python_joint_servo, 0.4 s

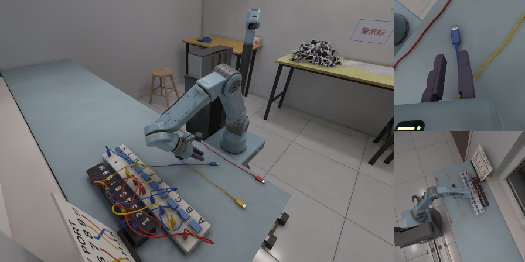R joints 76 30 -21 92 -14 136 -23, 154 -413 54, 53 59 -61, 74 -67 0, 19. Torso joints 176. Base. Camera 478 -782 555, -55 58 -60, 72 70 2
arm.servo_j([1.333, 0.526, -0.372, 1.610, -0.238, 2.369, -0.407])
arm.gripper.move(0.019)
torso.move(0.176)
base.move(0.000, 0.000, 0.000)

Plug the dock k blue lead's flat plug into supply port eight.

arm.servo_j([1.307, 0.537, -0.392, 1.652, -0.190, 2.314, -0.392])
